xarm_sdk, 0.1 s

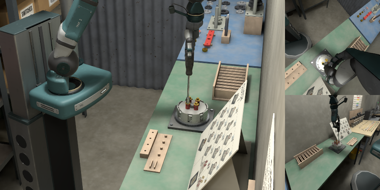R 429 294 296, 25 -55 -80, -33 72 -60, 30, tips 11 26 123, 24 68 125, 8 74 125. Base. Camera 1182 -1097 1041, -50 71 -50, 83 56 -2
arm.set_servo_cartesian([429.4, 293.5, 296.1, -142.9, -0.3, -155.5])
arm.set_gripper_position(267)
arm.move_thumb(11.4, 25.9, 123.0)
arm.move_index(24.0, 68.3, 125.1)
arm.move_middle(7.5, 73.8, 125.0)
base.move(0.0, 0.0, 0.0)

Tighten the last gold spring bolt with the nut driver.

arm.set_servo_cartesian([431.9, 292.4, 295.5, -142.9, -0.1, -181.6])
arm.set_gripper_position(134)
arm.move_thumb(21.2, 51.9, 114.9)
arm.move_index(21.6, 54.0, 121.0)
arm.move_middle(5.6, 52.2, 118.1)
base.move(0.0, 0.1, 0.0)
